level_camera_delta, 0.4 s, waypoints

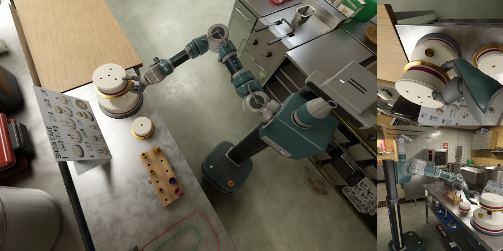R -270 786 589, -98 16 15, 16 99 0, 65, tips 15 19 124, 23 100 126, 6 98 125, -10 43 56, -22 41 51. Base. Camera 1822, 7 91 40, 100 -8 0

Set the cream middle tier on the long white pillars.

R501506500500500501485t502529492i499486502m500482499r500499500l500500500
